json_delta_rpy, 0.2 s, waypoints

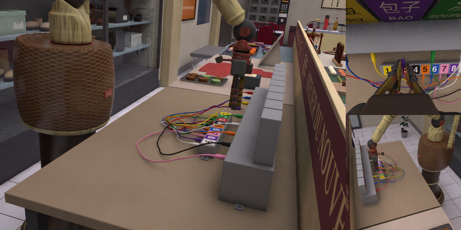R 698 97 111, 0 0 -100, 0 -100 0, 10. Base. Camera 839 -1136 486, -28 90 -34, 94 32 7

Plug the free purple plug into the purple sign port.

{"arm": {"position": {"x": 1.5, "y": 0.3, "z": 0.0}, "rotation": {"roll": 0.0, "pitch": 0.1, "yaw": 0.0}, "grip": 0.00}}
